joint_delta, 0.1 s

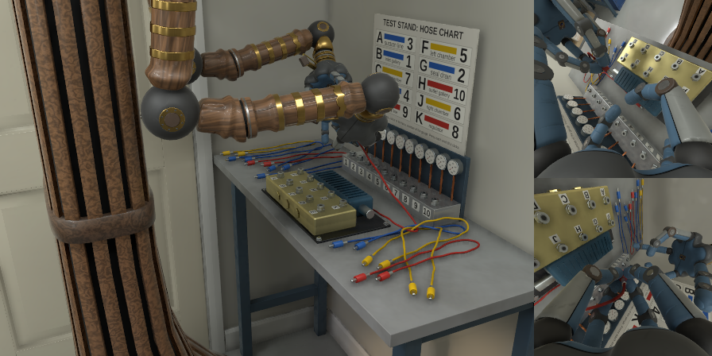R joints 25 -14 -15 110 52 -90 -37, 491 -54 1055, 22 80 -56, 79 19 58, 8, tips 0 -13 178, 14 0 179, 0 14 179, -14 0 179. L joints 1 5 -1 97 46 -110 -3, 520 52 1057, -20 -68 -71, -96 27 0, 17, tips 0 18 162, 145 0 158, 0 -19 163, -146 0 157. Torso joints 678. Camera -202 -1204 1485, 35 86 -38, 92 -39 -3

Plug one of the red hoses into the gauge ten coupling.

R500495497512481512527492t500530479i458500465m500458465r542500465 L500500500500500500500501t500500500i500500500m500500500r500500500
